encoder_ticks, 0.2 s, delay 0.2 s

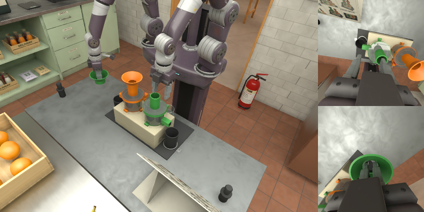R joints 20 9 53 94 -1 25 13, 366 -299 223, -1 0 -100, -53 -85 1, 14. L joints -11 -6 32 117 2 37 13, 333 131 347, 1 -2 -100, 6 -100 2, 56. Torso joints 834. Base. Camera 859 563 903, -56 -47 -68, -67 74 4
2271,2150,2646,3115,2040,2331,2193,14,1920,1976,2410,3376,2065,2470,2200,56,834,0,0,2048

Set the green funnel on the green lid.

2141,2110,2552,3095,2046,2485,2242,19,2163,1991,2408,3364,2053,2471,1969,56,834,0,0,2048
